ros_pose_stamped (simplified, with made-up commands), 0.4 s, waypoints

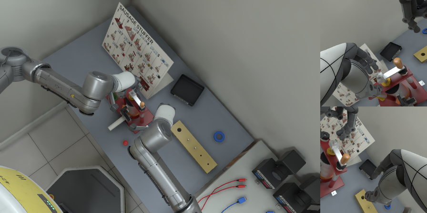R 572 -92 329, 0 0 -100, 94 34 0, 22, tips 14 24 135, 16 77 136, 7 47 80, -11 44 71. L 576 78 326, 0 0 -100, -98 19 0, 37, tips 14 -24 134, 26 -78 135, 6 -77 135, -11 -43 71. Base. Camera 321 -219 1340, 27 15 -95, 65 -76 7
right_pose: {position: {x: 0.5722, y: -0.0916, z: 0.3291}, orientation: {x: -0.575, y: -0.818, z: 0.000, w: 0.001}}
right_gripper: {position: 0.0216}
right_thumb: {thumb_x: 0.0142, thumb_y: 0.0244, thumb_z: 0.1346}
right_index: {index_x: 0.0161, index_y: 0.0773, index_z: 0.1358}
right_middle: {middle_x: 0.0066, middle_y: 0.0470, middle_z: 0.0803}
right_ring: {ring_x: -0.0107, ring_y: 0.0436, ring_z: 0.0713}
left_pose: {position: {x: 0.5758, y: 0.0781, z: 0.3262}, orientation: {x: -0.637, y: 0.771, z: 0.001, w: 0.001}}
left_gripper: {position: 0.0367}
left_thumb: {thumb_x: 0.0143, thumb_y: -0.0245, thumb_z: 0.1341}
left_index: {index_x: 0.0260, index_y: -0.0776, index_z: 0.1354}
left_middle: {middle_x: 0.0064, middle_y: -0.0770, middle_z: 0.1350}
left_ring: {ring_x: -0.0109, ring_y: -0.0431, ring_z: 0.0712}
base: {forward: 0.0000, left: 0.0000, turn_left: 0.000}

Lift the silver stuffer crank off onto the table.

right_pose: {position: {x: 0.5725, y: -0.0916, z: 0.3290}, orientation: {x: -0.574, y: -0.819, z: 0.000, w: 0.001}}
right_gripper: {position: 0.0214}
right_thumb: {thumb_x: 0.0138, thumb_y: 0.0243, thumb_z: 0.1346}
right_index: {index_x: 0.0158, index_y: 0.0775, index_z: 0.1358}
right_middle: {middle_x: 0.0066, middle_y: 0.0474, middle_z: 0.0808}
right_ring: {ring_x: -0.0106, ring_y: 0.0431, ring_z: 0.0715}
left_pose: {position: {x: 0.5937, y: 0.0779, z: 0.2934}, orientation: {x: -0.634, y: 0.774, z: 0.001, w: 0.001}}
left_gripper: {position: 0.0364}
left_thumb: {thumb_x: 0.0144, thumb_y: -0.0243, thumb_z: 0.1340}
left_middle: {middle_x: 0.0064, middle_y: -0.0767, middle_z: 0.1350}
left_ring: {ring_x: -0.0109, ring_y: -0.0433, ring_z: 0.0709}
base: {forward: 0.0001, left: -0.0001, turn_left: 0.000}
